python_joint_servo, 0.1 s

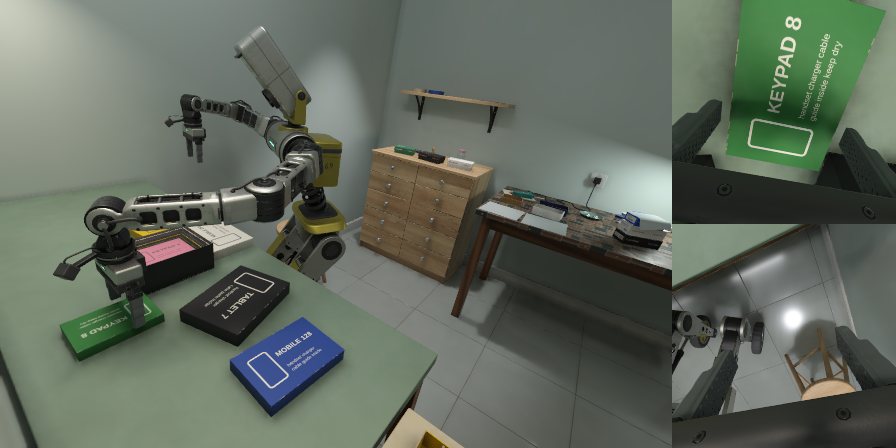R joints 108 71 -94 117 101 -98 27, 370 -300 162, 0 0 -100, 35 -94 0, 92. L joints 80 59 -82 59 86 -87 30, 506 488 40, 0 0 -100, 50 -87 0, 110. Torso joints 336. Base. Camera 340 1134 526, -37 -83 -41, -93 36 11
right.servo_j([1.881, 1.231, -1.643, 2.047, 1.768, -1.716, 0.474])
right.gripper.move(0.092)
left.servo_j([1.400, 1.028, -1.427, 1.031, 1.495, -1.525, 0.517])
left.gripper.move(0.110)
torso.move(0.336)
base.move(0.000, 0.000, 0.000)

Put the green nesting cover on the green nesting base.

left.servo_j([1.375, 1.024, -1.425, 1.025, 1.494, -1.498, 0.515])
